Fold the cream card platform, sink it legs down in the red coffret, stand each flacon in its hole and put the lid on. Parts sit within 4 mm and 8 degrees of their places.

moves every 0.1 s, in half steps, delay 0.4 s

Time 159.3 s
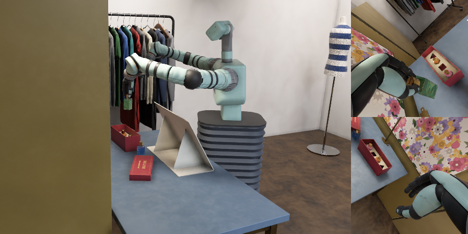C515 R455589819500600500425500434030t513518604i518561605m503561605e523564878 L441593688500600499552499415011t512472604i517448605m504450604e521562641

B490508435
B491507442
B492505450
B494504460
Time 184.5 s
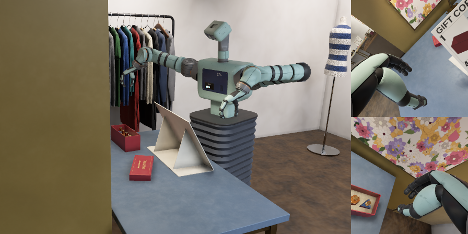C515 R433592754499600500401499487023t512522604i518557605m503558605e455554833 L562598620500600501586499551058t512496604i517425605m504425605e649553662

L509510487500464500500t500502500i500498500m500498500
L509510485498464500500t501506500i500494500m500493500
L507510485498464500500t501502500i500498500m500497500
L507510485500464500500t500507499i500494499m500493500
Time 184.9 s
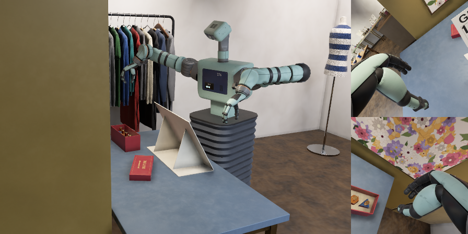C515 R434588755500600500401500487023t512522604i518557605m503558605e456552833 L563601616500600501569500573068t512501604i518421605m504420605e648554661

R500498502 L507510485500464500500t500502500i500498500m500498500
L507510487498464500500t500507497i500493497m500493498
L507510487498466500500t500503499i500499500m500499500
L507508489500470500500t500505498i500494497m500494498
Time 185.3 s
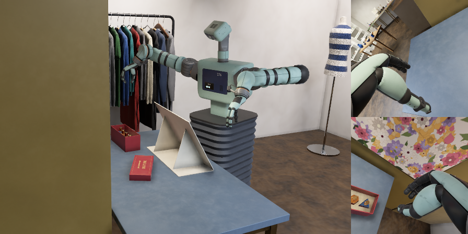C515 R434588755500600500401500487023t512522604i518557605m503558605e456552833 L565604612500600500546500589079t513507604i518415605m504415605e646555659

L507506491500474500500t501500500i500498499m500499500
L507504493498482500500t500506497i500493496m500494497
L504502496498490498500t500509494i500489493m500490493
L502498500500494498500t500511493i500488492m500488492
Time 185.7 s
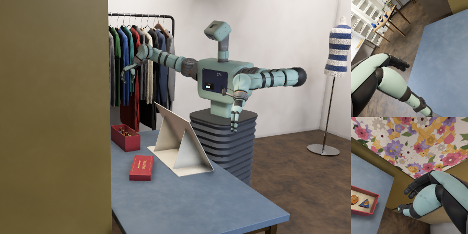C515 R433588755500600500401500487023t512522604i518557605m503558605e456552833 L566607609499600500520500598080t513513602i518411604m504410605e643558657

L500496502500498500500
Lt499504497
Lt500502498
hold
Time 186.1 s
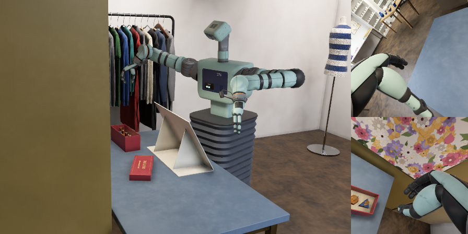C515 R433588755500600500401500487023t512522604i518557605m503558605e456552833 L567608607500600500508500600080t513520598i518402599m503401600e640559655

hold
L502498500
L504498500
hold
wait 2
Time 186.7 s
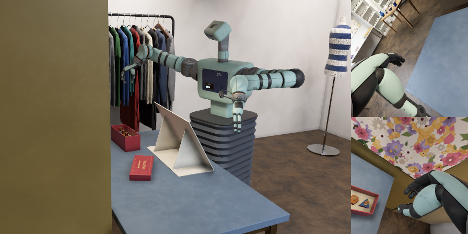C515 R433588755500600500401500487023t512522604i518557605m503558605e456552833 L567608607500600500508500600080t513526594i518396595m503395596e640559655

B500501499
B498504494
B496509487
B495513480
B493518473
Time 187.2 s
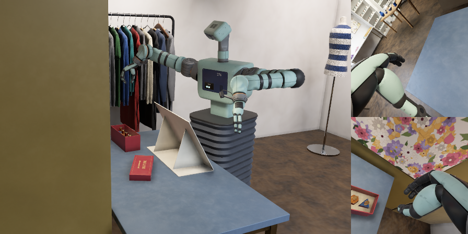C515 R433588755500600500401500487023t512522604i518557605m503558605e456552833 L567608607500600500508500600080t513526594i518396595m503395596e640559655

B491523466
B490527460
B489530454
B488534448
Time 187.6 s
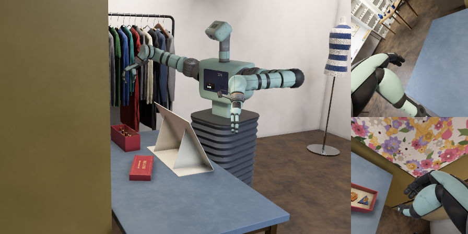C515 R436588759500600500400500491023t512522604i518557605m503558605e462552836 L564608606500600500512500599080t513526594i518396595m503395596e639559651

B487538443
B486541438
B484544434
B483547430
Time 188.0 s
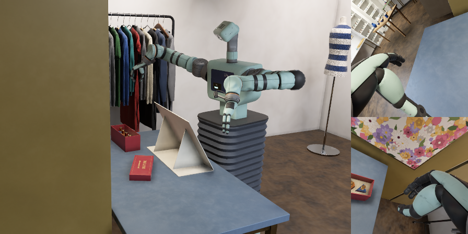C515 R447588771500600500400500503023t512522604i518557605m503558605e482552844 L555608603500600500524500597080t513526594i518396595m503395596e635559639

B483549426
B483551423
B483553421
B482554420
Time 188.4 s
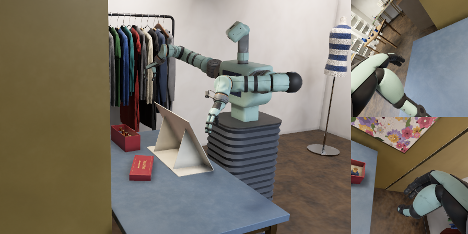C515 R465588786500600500403500522023t512522604i518557605m503558605e514552852 L540608601500600500542500591080t513526594i518396595m503395596e625559621

B482554419
B482554418
B482555418
B482554419
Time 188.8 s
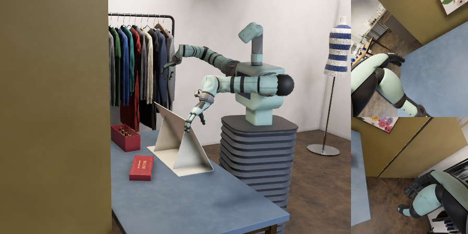C515 R493588800500600500411500545023t512522604i518557605m503558605e555552852 L522608603500600500562500578080t513526594i518396595m503395596e609560602

B482553420
B483552423
B483551425
B484548428
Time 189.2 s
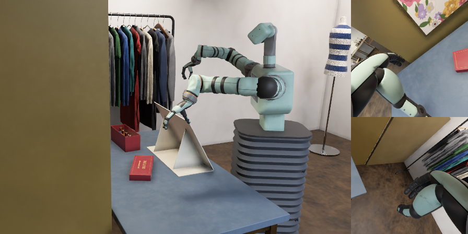C515 R525588807500600500425500566023t512522604i518557605m503558605e598552842 L503608609500600500580500560080t513526594i518396595m503395596e587560586

B485545432
B485542436
B486540440
B487536446
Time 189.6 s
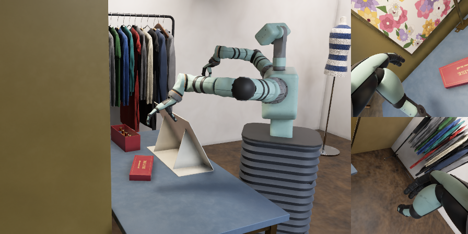C515 R556588806500600500443500582023t512522604i518557605m503558605e635552822 L486608619500600500592500539080t513526594i518396595m503395596e563560577

B488532452
B490528457
B491525463
B492520470
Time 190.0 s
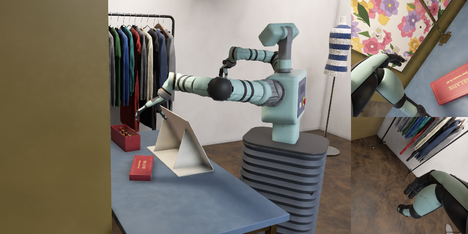C515 R580588800500600500460500592023t512522604i518557605m503558605e662552800 L475608630500600500598500520080t513526594i518396595m503395596e541560574

B494515477
B496511483
B498507490
hold
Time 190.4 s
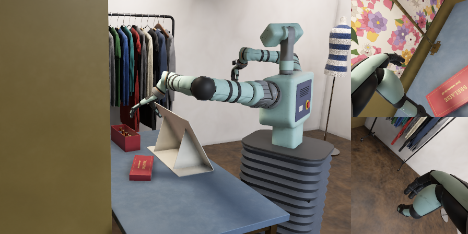C515 R596588792500600500473500596023t512522604i518557605m503558605e677552782 L469608639500600500600500506080t513526594i518396595m503395596e527560574

hold
hold
hold
hold
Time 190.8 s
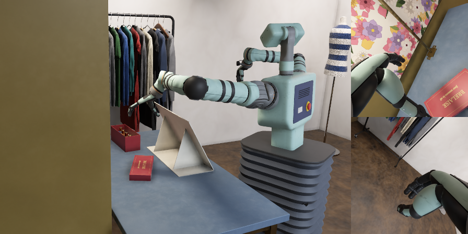C515 R602588789500600500479500598023t512522604i518557605m503558605e682552774 L466608643500600500600500501080t513526594i518396595m503395596e521559575

hold
hold
hold
hold
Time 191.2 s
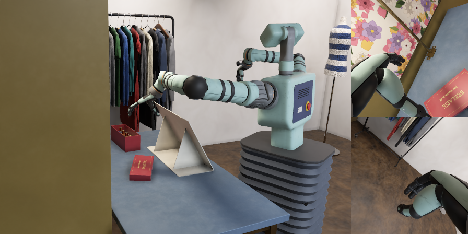C515 R602588789500600500479500598023t512522604i518557605m503558605e682552774 L466608643500600500600500501080t513526594i518396595m503395596e521559574

L502518500
L502540500
L502562498
L500580500
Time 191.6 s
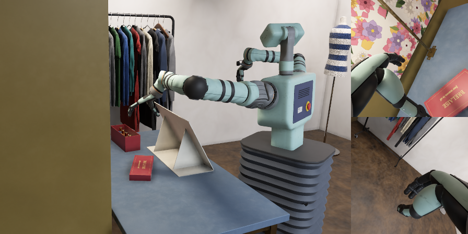C515 R602588789500600500479500598023t512522604i518557605m503558605e682552774 L466608643500600500600500501080t513526594i518396595m503395596e521559574

L500590500
L502592502
L502592502
L500590500
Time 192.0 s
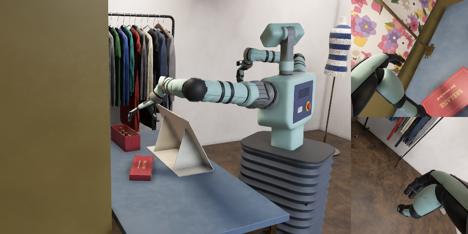C515 R602588789500600500479500598023t512522604i518557605m503558605e682552774 L466617643500600500600500501080t513526594i518396595m503395596e520563575

L500586500
L502578500
L502558500
L502536500
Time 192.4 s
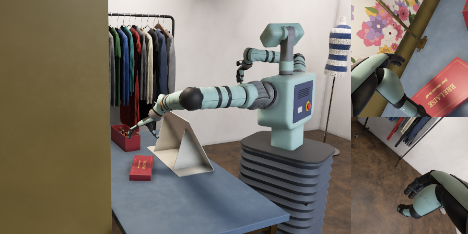C515 R602588789500600500479500598023t512522604i518557605m503558605e682552774 L466638644500600500600500501080t513526594i518396595m503395596e518572578

L502516498
hold
hold
hold
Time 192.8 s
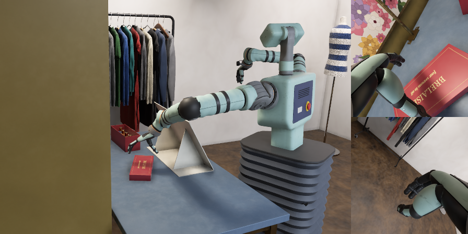C515 R602588789500600500479500598023t512522604i518557605m503558605e682552774 L466656644500600500600500501080t513526594i518396595m503395596e517582581

hold
hold
L500496502
hold
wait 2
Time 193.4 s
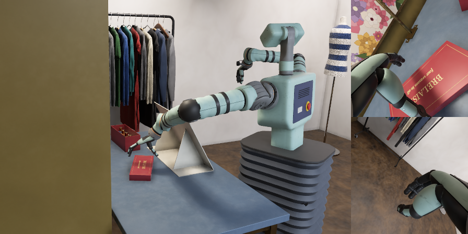C515 R602588789500600500479500598023t512522604i518557605m503558605e682552774 L466658644500600500600500501080t513526594i518396595m503395596e517584581

L502516498
L502536496
L502544496e499522514
L504544498
L502540498
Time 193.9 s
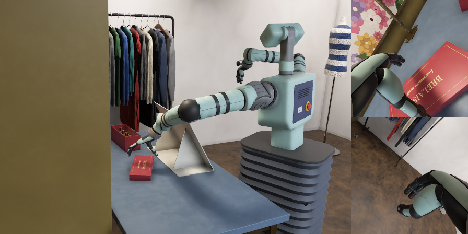C515 R602588789500600500479500598023t512522604i518557605m503558605e682552774 L466658644500600500600500501080t513526594i518396595m503395596e517584581

L502536498
L502520498
L502504498
hold
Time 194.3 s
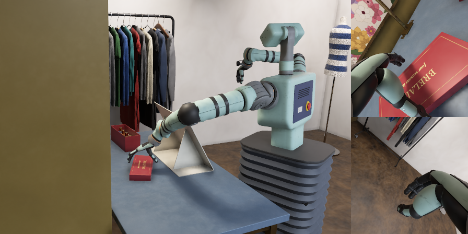C515 R602588789500600500479500598023t512522604i518557605m503558605e682552774 L466668644500600500600500501080t513526594i518396595m503395596e517589584

Lt500498501i500503502m500503502
Lt500496503i500505504m500505504
Lm500505504
Li500500499m500505504
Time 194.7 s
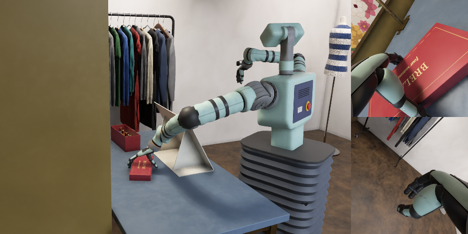C515 R602588789500600500479500598023t512522604i518557605m503558605e682552774 L466673644500600500600500501080t513526594i518396595m503395596e518592585

Lt500503498i500499499m500506504
Lt500504497m500506503
Lm500507503
Lt500496502i500503501m500503500
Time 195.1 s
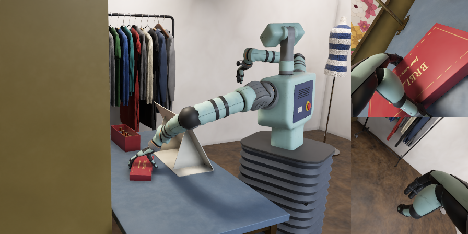C515 R602588789500600500479500598023t512522604i518557605m503558605e682552774 L466673644500600500600500501080t513523596i518399597m503399599e518592585

Lt500484508i500511505m500507501
Lt501473510i500518506m500511501
Lt501471509i499519506m500513502
Lt501474507i499517505m500517502
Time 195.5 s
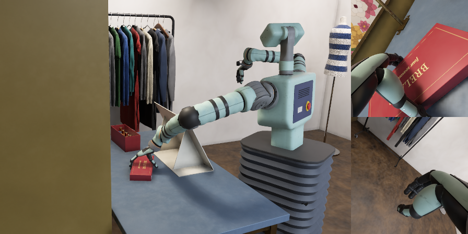C515 R602588789500600500479500598023t512522604i518557605m503558605e682552774 L466673644500600500600500501080t513526594i518398596m504405603e518592585

Lt501475505i499516504m500517502
Li500516505m500517502
L502500498500500500500i500516504
hold
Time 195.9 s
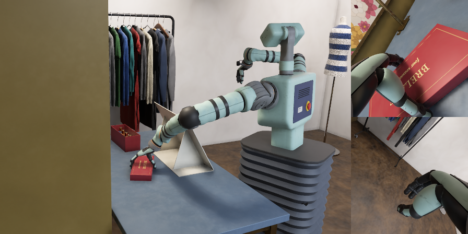C515 R602588789500600500479500598023t512522604i518557605m503558605e682552774 L466673644500600500600500501080t513515600i518407600m503408603e518592585

hold
L502478498
L502452498
L500422500
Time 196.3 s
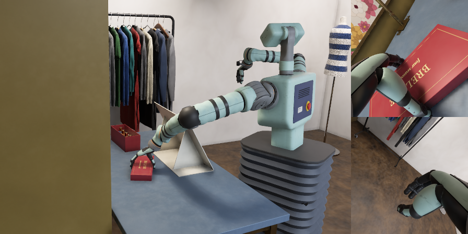C515 R602588789500600500479500598023t512522604i518557605m503558605e682552774 L466672644500600500600500501080t513512601i518408601m503409604e517592585

L500402500t498478504m501517502
L502394498
L502392498
L502390500
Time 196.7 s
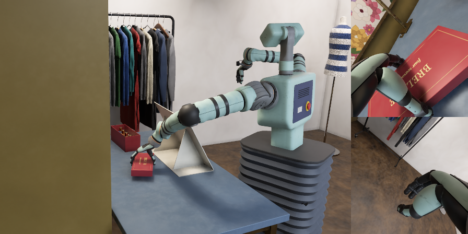C515 R602588789500600500479500598023t512522604i518557605m503558605e682552774 L466666644500600500600500501080t514512601i518408601m503410604e517589583

L500392500t498479504
L500396500
L502404498e505452492
L502424498
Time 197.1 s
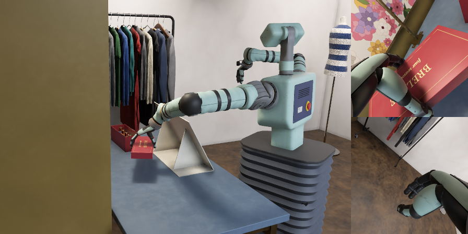C515 R602588789500600500479500598023t512522604i518557605m503558605e682552774 L466643644500600500600500501080t514513601i518409601m504410605e518577578

L500448500i499516504m500518501
L502474500t497480503
hold
L500496498
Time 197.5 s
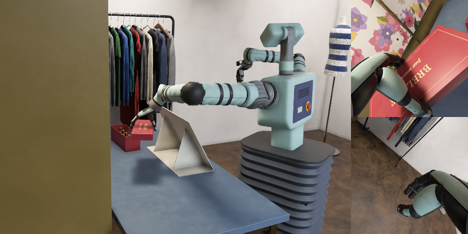C515 R602588789500600500479500598023t512522604i518557605m503558605e682552774 L466622644500600500600500501080t514513602i518409601m504410605e519566576

hold
Lt497482503i500519504m501520501
B504498500
B511495501
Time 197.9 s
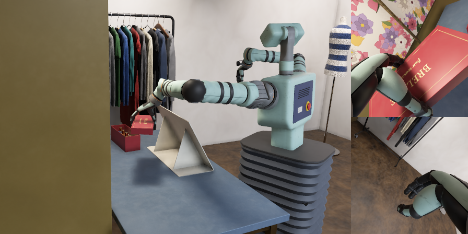C515 R602588789500600500479500598023t512522604i518557605m503558605e682552774 L466618644500600500600500501080t513512602i517407601m503409605e520563576

B519491502
Lt497482503m500521501 B526487502
L499498510 B533484502
B540481503
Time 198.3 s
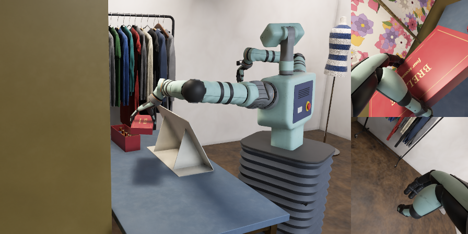C515 R602587790500600500479499598023t512522604i518557605m503558605e682552774 L466617644500600500600500501080t513513602i518408601m504409605e519563576

B545478504
B550475504
B554473504
B558472505
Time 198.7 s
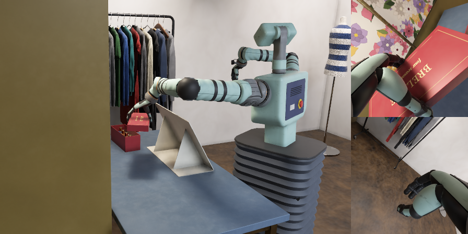C515 R595588803500600500478500598023t512522604i518557605m503558605e676552786 L460617656500600500600500502080t513513602i518408601m504409605e515563587

B560471505
B561470505
Lt498482503i499519504m501522501 B562470505
B561471505
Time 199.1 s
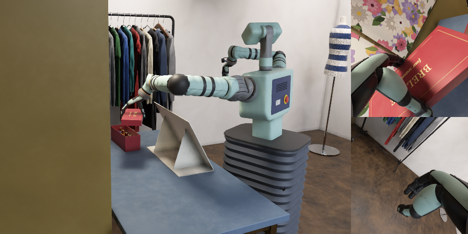C515 R582588826500600500477500597023t512522604i518557605m503558605e664552809 L449618678500600500600500503080t513513602i518408601m504409605e505563608

B559471504
B556472504
B553475504
B548477504
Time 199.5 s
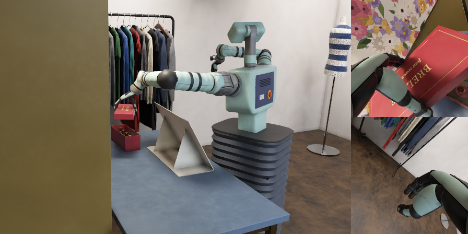C515 R567588853500600500475500597023t512522604i518557605m503558605e649552837 L436617703500600500600500504080t513513602i518408601m504409605e494563633

B543479504
B537482503
B530485502
B523489502
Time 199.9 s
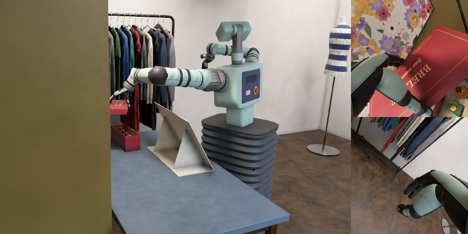C515 R553588877500600500474500597023t512522604i518557605m503558605e635552863 L424617726500600500600500506080t513513602i518408601m504409605e482563657

Li499520504m500523501 B515492501
B507496500
hold
hold
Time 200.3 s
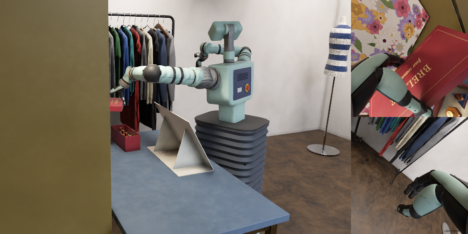C515 R544588893500600500473500596023t512522604i518557605m503558605e626552880 L416618739500600500600500507080t513513602i518408601m504409605e475563672

hold
hold
hold
hold
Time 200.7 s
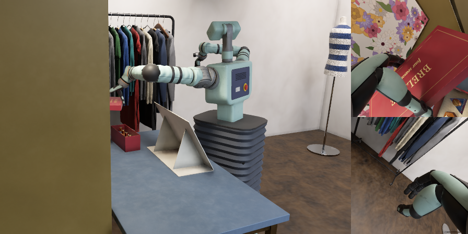C515 R543588895500600500473500596023t512522604i518557605m503558605e623552884 L415617742500600500600500507080t513513602i518408601m503409605e473563676

hold
hold
hold
L500496500i500521504
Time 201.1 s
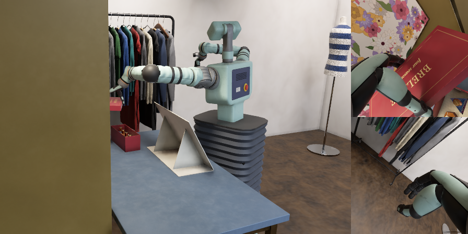C515 R542588895500600500473500596023t512522604i518557605m503558605e623552884 L415618742500600500600500507080t513513602i518408601m503409605e472563677

L491492507503506506500
L480488516507510513500
L470484523512516517500
L463480529514520521500
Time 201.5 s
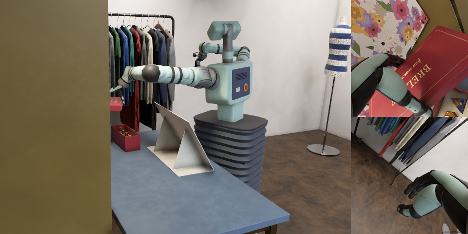C515 R542588894500600500473500596023t512522604i518557605m503558605e623552884 L415617741500600500600500507080t513513602i518408601m503409605e473563676

L463478531514522525500
L465478533512524525500
L469478531510526525500
L473478532510526525500
